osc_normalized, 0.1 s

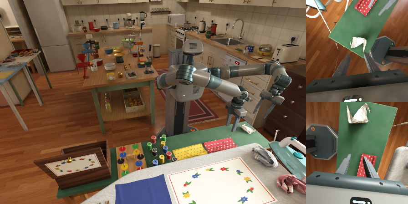R 564 65 884, 1 0 -100, 100 -3 1, 49. L 543 311 913, -2 -31 -95, -79 -58 21, 56. Base. Camera 1226 -654 1633, -81 23 -54, 29 96 -3

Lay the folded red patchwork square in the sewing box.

[0.005, -0.050, -0.001, -0.001, 0.000, -0.006, 0.27, 0.014, -0.059, -0.002, 0.054, -0.025, -0.092, 0.17, 0.000, 0.000, 0.000]
